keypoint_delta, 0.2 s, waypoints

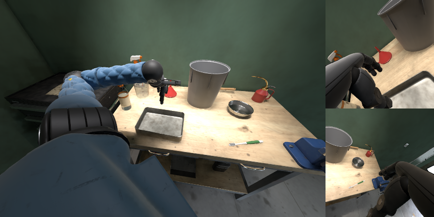R 226 -37 144, 0 100 0, 81 0 59, 96, tips 17 -13 122, 29 106 124, 6 107 125, -18 107 121. L 2 326 479, 1 99 11, -16 11 -98, 68, tips 17 -5 124, 27 -89 125, 6 -89 125, -16 -89 121. Camera 511, 0 65 76, 100 0 0

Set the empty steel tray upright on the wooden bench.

done
